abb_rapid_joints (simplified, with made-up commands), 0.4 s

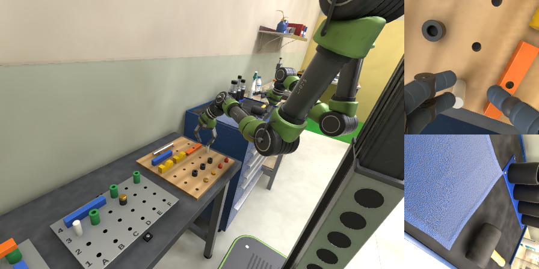R joints 30 -20 136 0 -108 0, 382 -396 1094, 65 -37 -67, 58 -34 74, 126, tips 0 -75 146, 12 74 147, -12 74 147. L joints -36 9 87 -33 -72 -123, 504 -13 949, 0 1 -100, 95 31 0, 29, tips 0 23 146, 12 -23 147, -12 -22 147. Torso joints 802. Base. Camera 80 728 1439, 45 -76 -47, -82 -56 11
T_ROB_R: MoveAbsJ [30.4,-20.4,136.5,0.3,-107.9,-0.5], v10, fine, tool0;
T_ROB_R: g_MoveTo 126.1;
T_ROB_R: Set_thumb [0.0,-74.9,145.6];
T_ROB_R: Set_index [11.5,73.7,146.7];
T_ROB_R: Set_middle [-11.5,73.7,146.7];
T_ROB_L: MoveAbsJ [-35.8,8.7,86.6,-33.2,-72.2,-122.7], v10, fine, tool0;
T_ROB_L: g_MoveTo 28.8;
T_ROB_L: Set_thumb [0.0,23.3,145.8];
T_ROB_L: Set_index [11.5,-22.7,146.8];
T_ROB_L: Set_middle [-11.5,-22.4,146.9];
Set_torso [802.4];
Set_base [0.0,0.0,0.0];

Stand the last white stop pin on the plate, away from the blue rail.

T_ROB_R: MoveAbsJ [30.5,-20.5,136.5,0.4,-107.9,-0.5], v10, fine, tool0;
T_ROB_R: Set_thumb [0.0,-74.8,145.6];
T_ROB_R: Set_index [11.5,73.6,146.8];
T_ROB_R: Set_middle [-11.5,73.6,146.8];
T_ROB_L: MoveAbsJ [-39.2,11.3,82.2,-33.5,-70.6,-121.0], v100, fine, tool0;
T_ROB_L: g_MoveTo 28.9;
T_ROB_L: Set_thumb [0.0,22.7,145.8];
T_ROB_L: Set_index [11.5,-22.8,146.8];
T_ROB_L: Set_middle [-11.5,-22.2,146.8];
Set_base [0.2,0.0,0.0];
